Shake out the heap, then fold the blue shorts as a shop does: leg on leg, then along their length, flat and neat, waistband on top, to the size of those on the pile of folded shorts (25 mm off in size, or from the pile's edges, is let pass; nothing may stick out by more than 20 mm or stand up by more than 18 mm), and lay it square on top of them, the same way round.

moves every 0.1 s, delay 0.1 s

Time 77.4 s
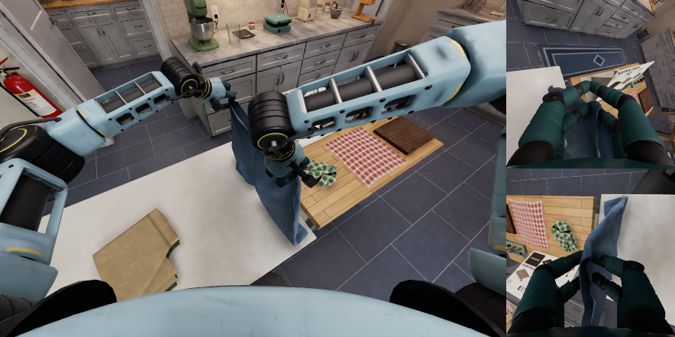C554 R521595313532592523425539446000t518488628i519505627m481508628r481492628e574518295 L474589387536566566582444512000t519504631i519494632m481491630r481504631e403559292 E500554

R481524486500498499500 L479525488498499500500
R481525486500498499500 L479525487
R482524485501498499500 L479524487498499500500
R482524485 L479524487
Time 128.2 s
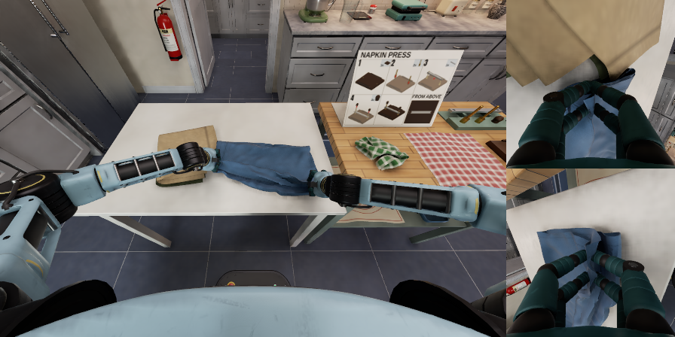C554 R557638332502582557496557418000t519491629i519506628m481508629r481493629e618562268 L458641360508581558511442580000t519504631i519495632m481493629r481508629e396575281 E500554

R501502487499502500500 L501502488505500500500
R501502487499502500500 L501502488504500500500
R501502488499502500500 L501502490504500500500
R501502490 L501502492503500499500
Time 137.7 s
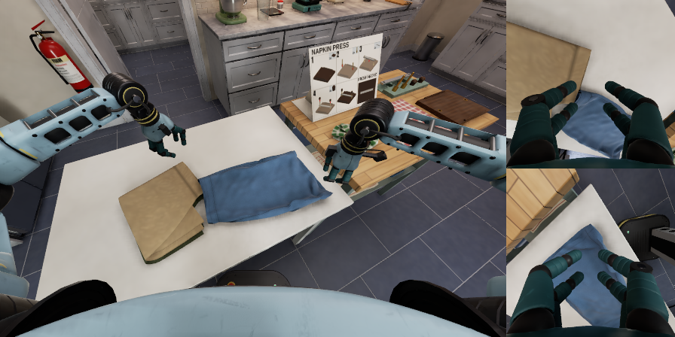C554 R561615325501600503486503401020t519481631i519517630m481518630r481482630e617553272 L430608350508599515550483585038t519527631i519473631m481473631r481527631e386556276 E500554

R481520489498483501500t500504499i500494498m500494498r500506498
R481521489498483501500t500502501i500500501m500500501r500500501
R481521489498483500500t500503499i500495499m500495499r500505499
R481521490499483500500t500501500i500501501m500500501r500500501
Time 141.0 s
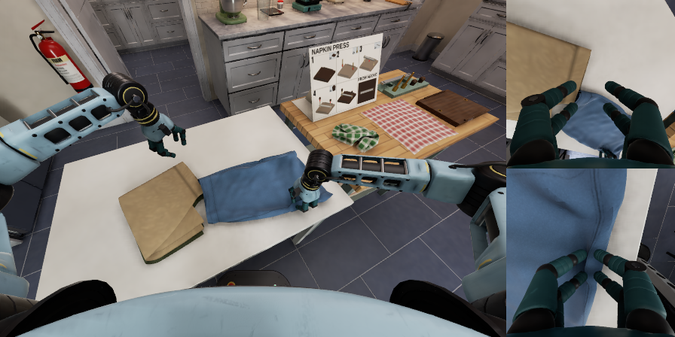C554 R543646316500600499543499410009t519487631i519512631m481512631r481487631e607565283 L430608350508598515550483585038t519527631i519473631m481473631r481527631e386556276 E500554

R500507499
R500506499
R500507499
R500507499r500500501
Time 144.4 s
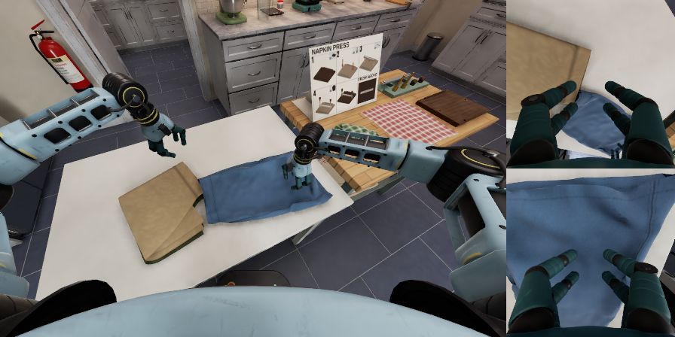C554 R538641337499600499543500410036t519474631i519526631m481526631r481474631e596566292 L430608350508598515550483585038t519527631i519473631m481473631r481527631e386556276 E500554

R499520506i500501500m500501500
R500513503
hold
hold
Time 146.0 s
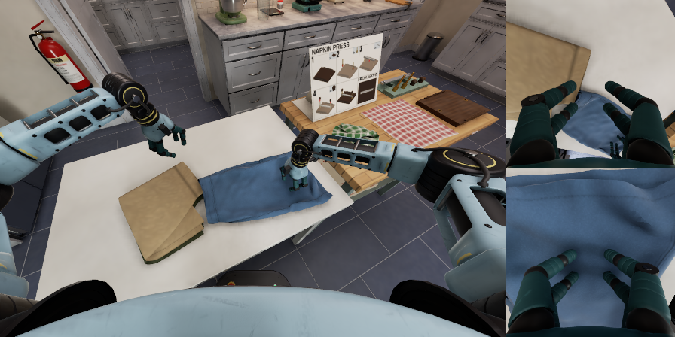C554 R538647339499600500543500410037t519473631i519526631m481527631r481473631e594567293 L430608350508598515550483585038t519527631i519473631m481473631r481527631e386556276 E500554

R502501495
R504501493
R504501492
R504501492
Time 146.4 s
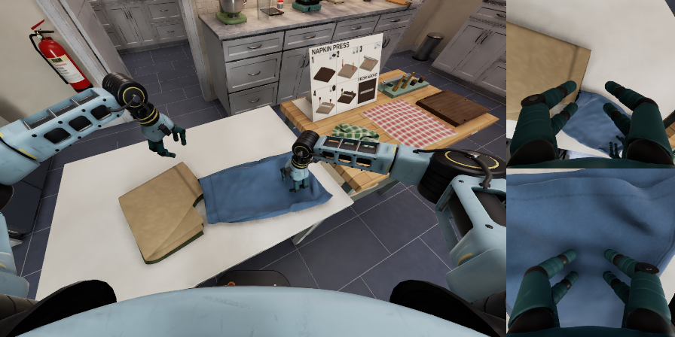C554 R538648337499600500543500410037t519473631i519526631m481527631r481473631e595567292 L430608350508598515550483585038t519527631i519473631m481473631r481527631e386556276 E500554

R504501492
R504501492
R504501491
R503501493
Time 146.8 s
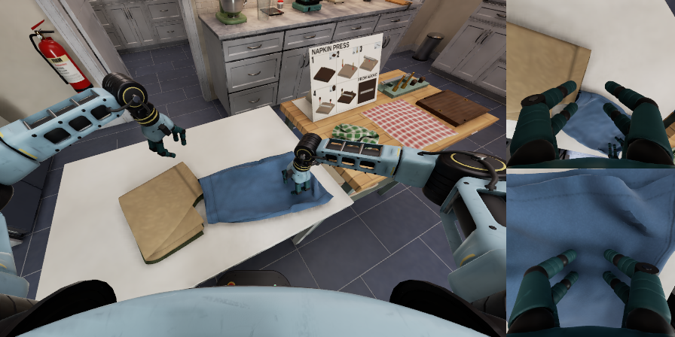C554 R540648335499600500543501410037t519473631i519526631m481526631r481473631e597567291 L430608350508598515550483585038t519527631i519473631m481473631r481527631e386556276 E500554

Ri500501500
R501500497
hold
Rm500501500
Ri500502500
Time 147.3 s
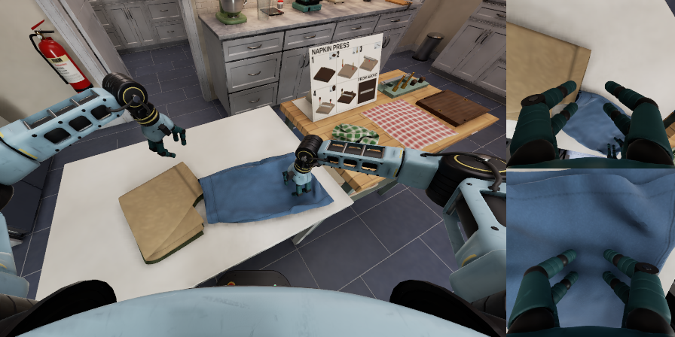C554 R540648334499600500543500410037t519473631i519526631m481526631r481473631e598567290 L430608350508598515550483585038t519527631i519473631m481473631r481527631e386556276 E500554

hold
R500494499t500501499 L498499498
R500484499 L494498496
R498474498500498500500t500501500 L488497493
R495470497500495500500 L483496491500502500500
R491471497500490500500t500499500i500499500 L480496490500503500500
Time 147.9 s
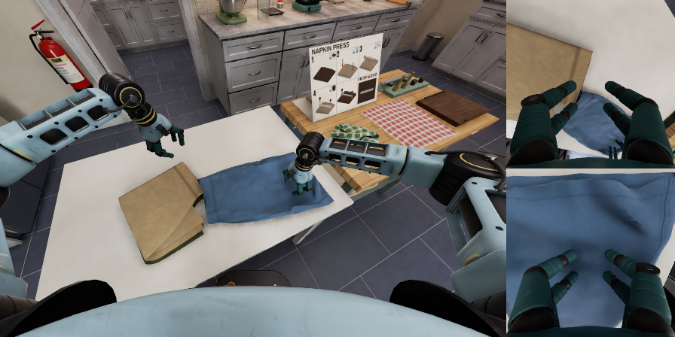C554 R539642334499600500544500410037t519474631i519527631m481527631r481473631e599564290 L428607349508598515550483585038t519527631i519473631m481473631r481527631e384556273 E500554

R487476496500486499500t500499500 L479496490500505500500
R483479496499484499500i500500501 L479496490500505500500
R478482495499483500500 L480496490500506500500
R473483495500482500500 L481496490500506500500
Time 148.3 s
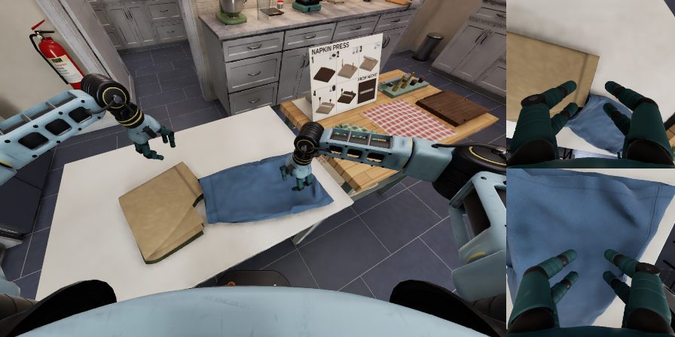C554 R535634333500600500558500418038t519473631i519527631m481527631r481473631e597562293 L420606346509598515554482582038t519527631i519473631m481473631r481527631e381555268 E500554

R470485494500482500500 L481497491500506500500
R467487494500482500500i500500499 L482497491500505500500
R465489493500482500500 L482497492500505500500
R464490493500482500500 L483496492500505500500
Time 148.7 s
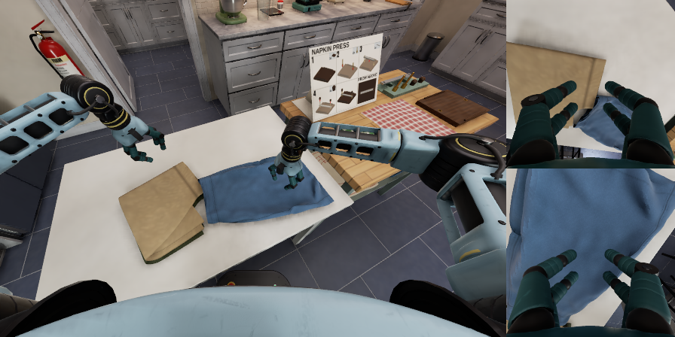C554 R524629331500600500574500433038t519473631i519527631m481527631r481473631e590561297 L414605343511598514560482578038t519527631i519473631m481473631r481527631e378554263 E500554

R463491492500482500500 L483496492500506500500
R463493492500482501500t500499500m500501500r500499500 L484497492500506500500
R463494492500482501500 L485497492500506501500
R464496492500483501500 L486497492500505500500
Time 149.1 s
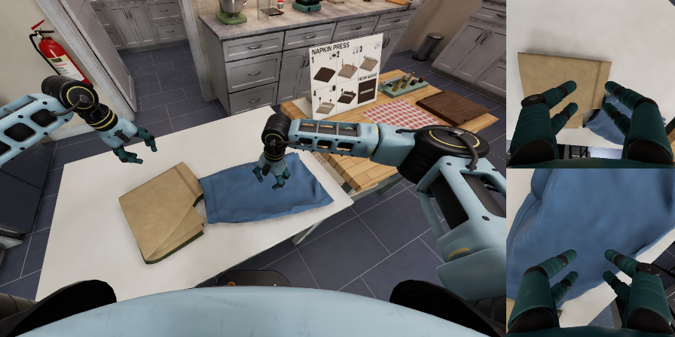C554 R511626328501600500587499451038t519473631i519527631m481527631r481473631e580560301 L408604340512598514565482574038t519527631i519473631m481473631r481527631e377554259 E500554

R465497492500483500500 L487497492500505500500
R467499491501482500500 L487498492500505500500
R467500491501482501500 L487498492500505501500
R468501491500482501500 L488498493500504500500
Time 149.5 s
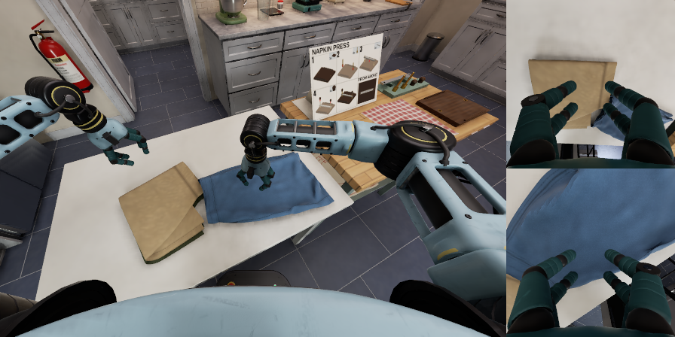C554 R499626326501600500596499471039t519472631i519527631m481527631r481472631e569560304 L403604338513598513570482570038t519527631i519473631m481473631r481527631e376553256 E500554

R468503491500483501500 L489498493500504500500
R467504490500482501500 L488498493500504500500
R467505490501482501500 L488498493500504500500
R466506489501482501500 L489498493500504500500
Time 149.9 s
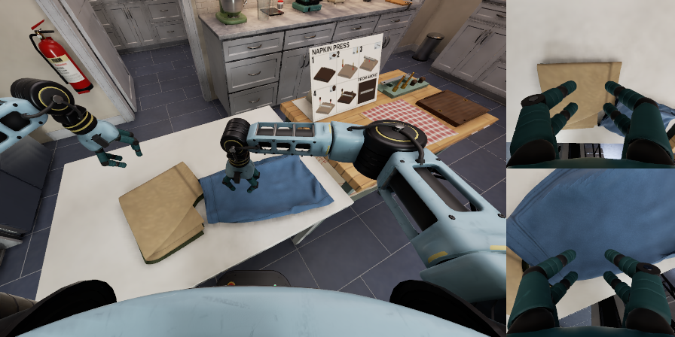C554 R487627323501600499600499492039t519472631i519527631m481527631r481472631e559561304 L398604336513598512573482566038t519527631i519473631m481473631r481527631e375553253 E500554

R466508489500482500500 L490498494500504500500
R466510489500482500500 L490497494500504501500
R466510489500482501500 L491498494500504501500
R465511489501483501500 L491498494500504500500
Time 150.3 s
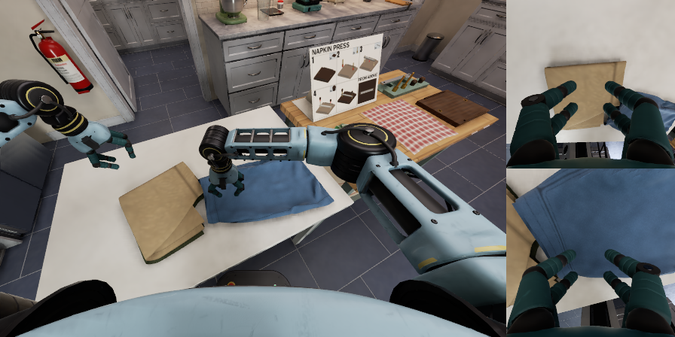C554 R475630319501600499599499514039t519472631i519527631m481527631r481472631e547563303 L394603334514598511576482562038t519527631i519473631m481473631r481527631e374552251 E500554

R465513488501483501500 L491498494500504500500
R468513489501484501500 L492498495500504500500
R473512490501486501500 L494499496500504500500
R481508493500490501500 L497499497
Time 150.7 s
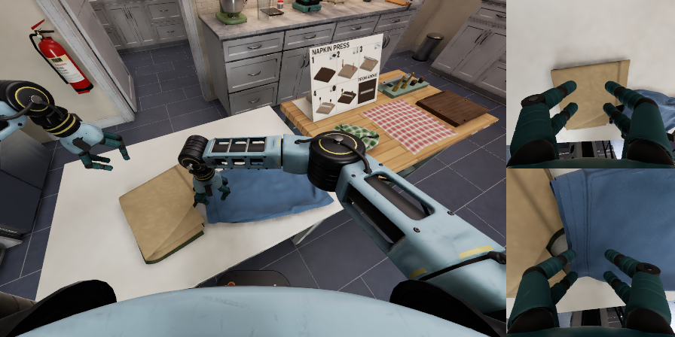C554 R463635316501600500594499534039t519472631i519527631m481527631r481472631e535566299 L391603332514598511579482558038t519527631i519473631m481473631r481527631e374552250 E500554

hold
R497501498
hold
L501499499
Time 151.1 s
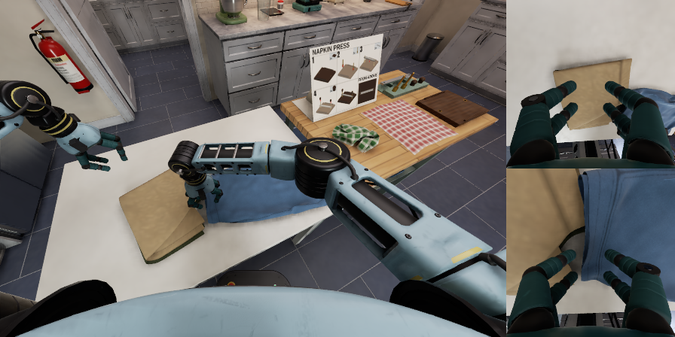C554 R459636315501600499592500540039t519472631i519527631m481527631r481472631e532566297 L391603332515598510580482557038t519527631i519473631m481473631r481527631e374552250 E500554

hold
R502500499t500499500i500501500m500501500r500499500
R502500500501502500500
R503502501501503500500t500497500i500503500m500503500r500498500
R504503502501504500500t500498500r500498500
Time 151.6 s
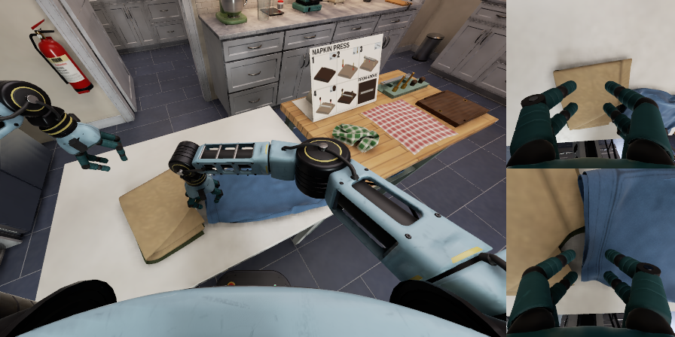C554 R459637315500600500592500539040t519472631i519528631m481528631r481472631e532566298 L390603332515598510580482557038t519527631i519473631m481473631r481527631e374552250 E500554

R504505502500505500500t500497500i500504500m500504500r500497500
R504506502500505501500r500497500
R503508502500505501500t500497500i500504500m500503500r500496500
R503508501501505500500
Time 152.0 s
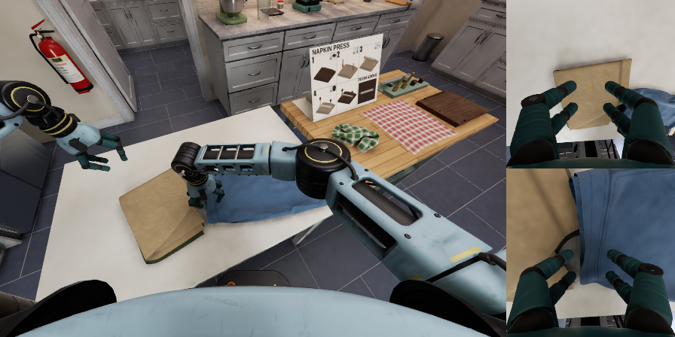C554 R460639316500600500594500534047t519468631i519531631m481532631r481469631e533567298 L390603332515598510580482557038t519527631i519473631m481473631r481527631e374552250 E500554

R502509501501505500500t500498500m500502500
R502510500
R501511499
R502514499500501500500
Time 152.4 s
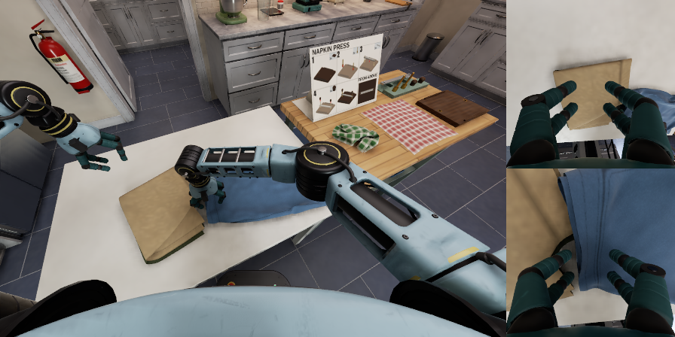C554 R460642317500600501596500529051t519466631i519534631m481533631r481467631e533569297 L390603332514598510580482557038t519527631i519473631m481473631r481527631e374552250 E500554

R502516499
R502518499t500499501r500498501
R502519500
R503519500t500498501r500497502
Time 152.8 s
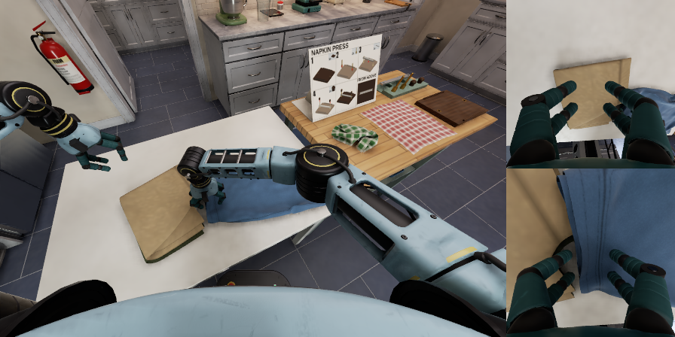C554 R459643317496600500596503528050t519468630i519534631m481534631r481468629e532570298 L390603332514598511580482557038t519527631i519473631m481473631r481527631e373552251 E500554

Rt500497502r500496503
R503518500r500495503
Rt500496502
Rt500496503r500494504
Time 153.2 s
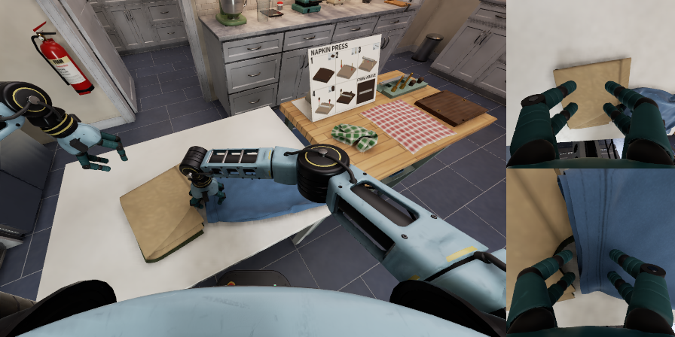C554 R459643318495600500596505528050t519468630i519534631m481534631r481468629e533570299 L390603333514598511580482557038t519527631i519473631m481473631r481527631e373552251 E500554

R503515500t500495503
R503511500r500493504
R502508499
R501506499t500496501
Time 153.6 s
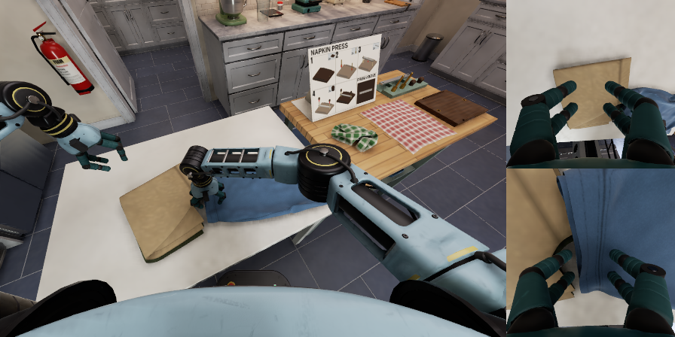C554 R459643318495600499596505528051t519466632i519534631m481534631r481467631e533570299 L390603332514598511580482557038t519527631i519473631m481473631r481527631e373552251 E500554

R501505499t500496501r500494502
R501504499
R501504499t500496500r500494501
R501503499
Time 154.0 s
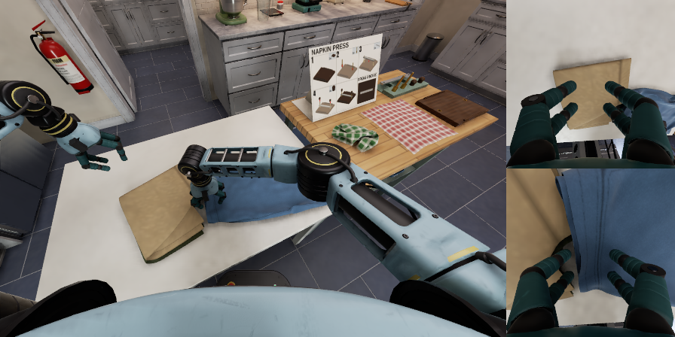C554 R460642317498600499596503528053t519465632i519534631m481534631r481466632e533569298 L390603332514598510580482557038t519527631i519473631m481473631r481527631e374552250 E500554

Rt500504499i500495500m500494500r500506499
R501502498t500515496i500481496m500480496r500521494
Rt500525493i500467490m500467489r500535487
R502502499t500526492i500466487m500466486r500539485
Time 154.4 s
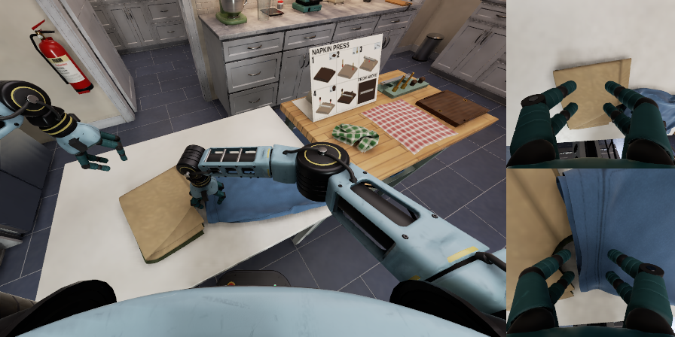C554 R460642317499600500596501528034t519473630i519523629m481522629r481474630e533569297 L390603332515598510580482557038t519527631i519473631m481473631r481527631e374552250 E500554

Rt500496503i500509504m500510504r500492503
R502499499500500500500t500487505
Rt500486504i500523507m500519506
Rt500491502i500510502
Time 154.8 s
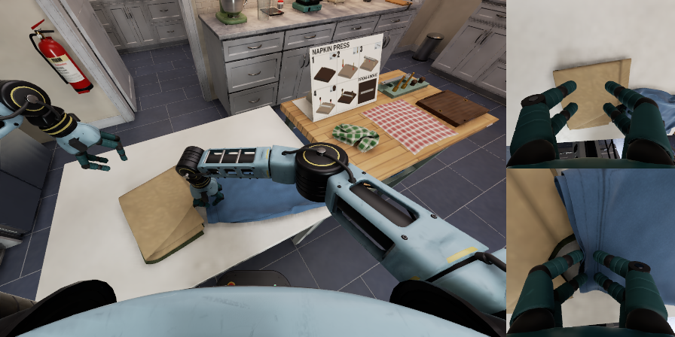C554 R460642317500600500596500528024t519480630i519520630m481521630r481480630e533569297 L390603332514598510580482557038t519527631i519473631m481473631r481527631e374552250 E500554

Rt500492501
R499500498t500492502
Rt500492502
Rt500491502i500501500m500501500r500499500
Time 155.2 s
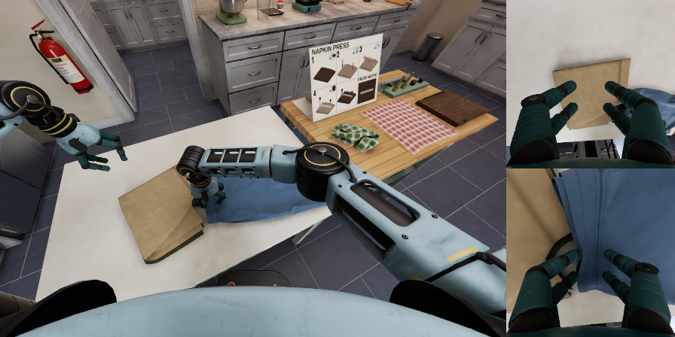C554 R460642317500600500596500528033t519476630i519526631m481526631r481474631e533569297 L390603332514598510580482557038t519527631i519473631m481473631r481527631e374552250 E500554

R500494498t500489501i500502500m500502500r500498500
R500483498t500490501i500501500m500501500r500499500
R504474500500498500500t500490501i500502500m500502500r500498500
R511469502500496500500t500501500r500498500
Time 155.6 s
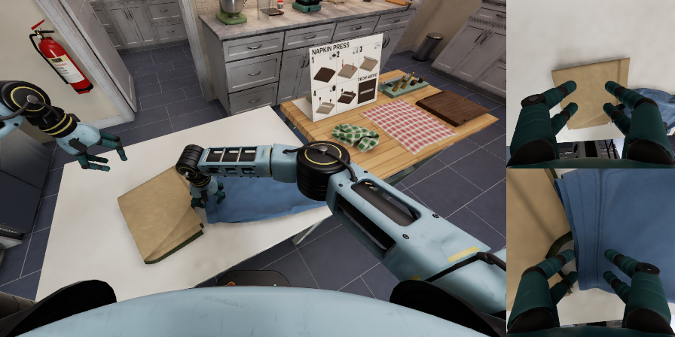C554 R460639316500600500596500528044t519467632i519527631m481527631r481473631e534567298 L390603332515598510580482557038t519527631i519473631m481473631r481527631e374552250 E500554

R525471507500493500500t500505499
R540475512500491500500
R551481517499490500500
R557487519499491499500
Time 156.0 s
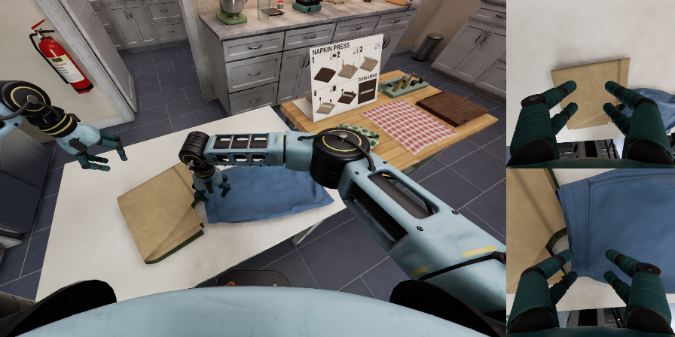C554 R469629320499600501593501536042t519470631i519528631m481528631r481471631e547562303 L391603332515598510580482557038t519527631i519473631m481473631r481527631e374552250 E500554

R557492520499493499500
R554496520
R552499521
R552501521
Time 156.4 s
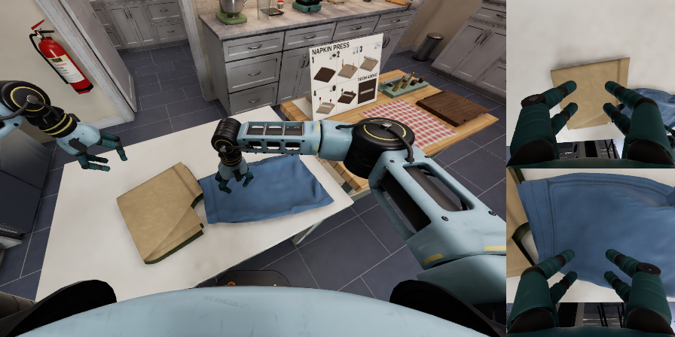C554 R488627327499600500590501543042t519471631i519528631m481529631r481471631e563560304 L390603332515598510580482557038t519527631i519473631m481473631r481527631e374552249 E500554

R553501521
R553501521i500501500m500501500
R553501522
R552501522
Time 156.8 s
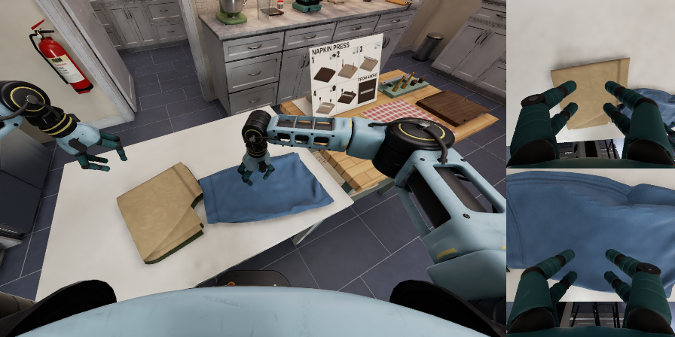C554 R506627335499600500590501543042t519471631i519529631m481529631r481471631e576559302 L390603332515598510580482557038t519527631i519473631m481473631r481527631e374552249 E500554

R552502522
R551502521
R550503520
R549503520
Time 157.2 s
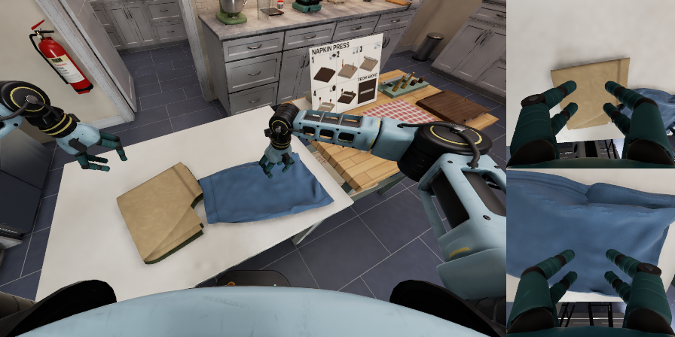C554 R524628343499600500590501543042t519471631i519529631m481529631r481471631e587559299 L390603332515598510580482557038t519527631i519473631m481473631r481527631e374552249 E500554

R548503520
R547503519
R545509518
R543517516
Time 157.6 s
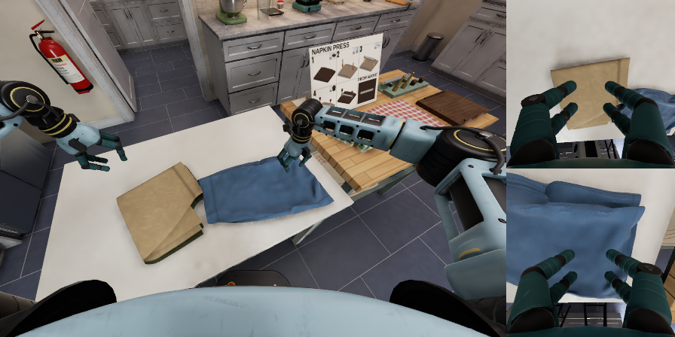C554 R540629350499600500590501543042t519471631i519529631m481529631r481471631e593559296 L390603332515598510580482557038t519527631i519473631m481473631r481527631e374552249 E500554

R537522514
R530524511
R520519507
hold
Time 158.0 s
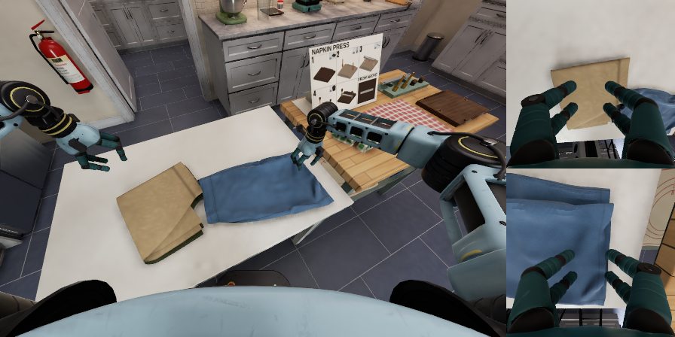C554 R552637355500600499590501543042t519471631i519529631m481529631r481471631e594562294 L390603332514598510580482557038t519527631i519473631m481473631r481527631e374552249 E500554

R504503500
hold
hold
R501500499
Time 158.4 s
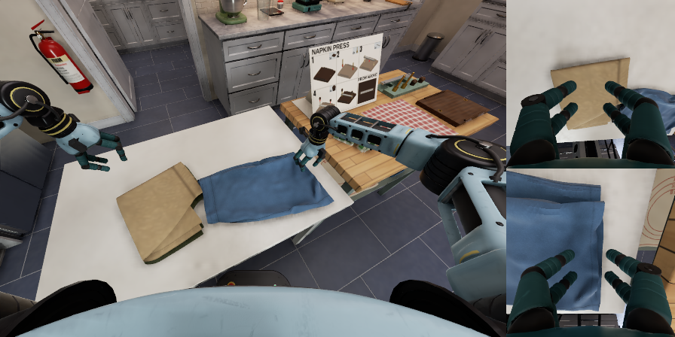C554 R554638356500600500590500543042t519471631i519529631m481529631r481471631e594562294 L390603332514598510580482557038t519527631i519473631m481473631r481527631e374552249 E500554

R501503499
R501506499
R501510499
R501513499
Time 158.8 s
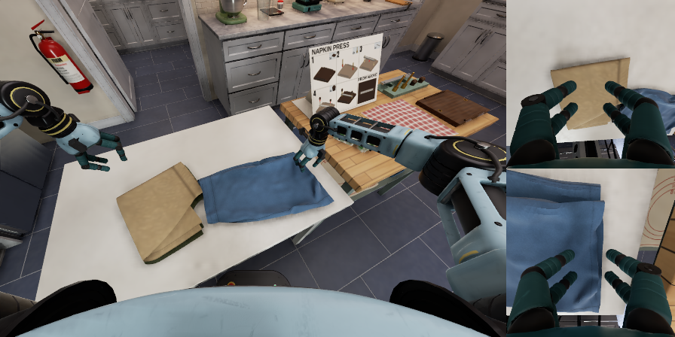C554 R554640356500600500590500543042t519471631i519529631m481529631r481471631e594563294 L390603332514598510580482557038t519527631i519473631m481473631r481527631e374552249 E500554

R501516499
R501516499501500500500
R501514499
R501510499
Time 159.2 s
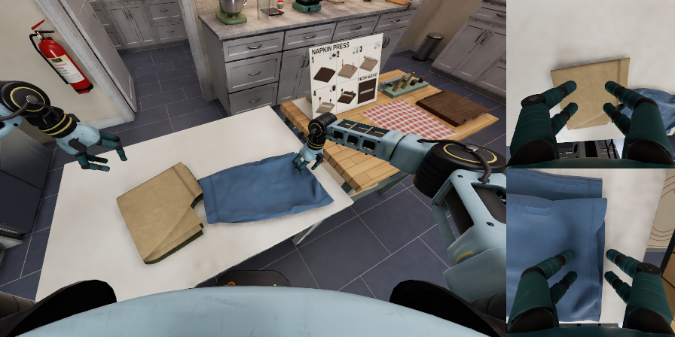C554 R554646356500600500590500543042t519471631i519529631m481529631r481471631e593566294 L390603332514598510580482557038t519527631i519473631m481473631r481527631e374552249 E500554

R501506499
R501503499
hold
hold
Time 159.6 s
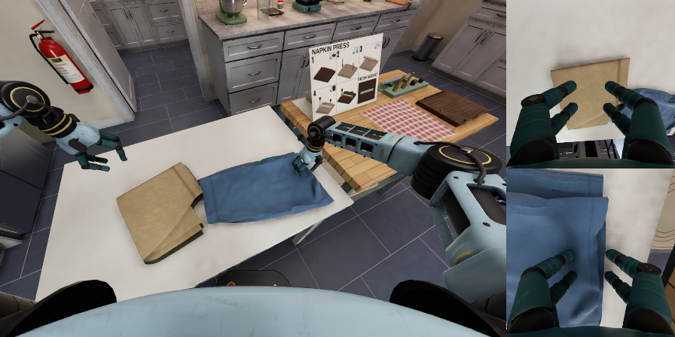C554 R554648356500600500590500543042t519471631i519529631m481529631r481471631e592566294 L390603332514598510580482557038t519527631i519473631m481473631r481527631e374552249 E500554

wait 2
R501501499
R501502499
hold
R501502499
R501503499
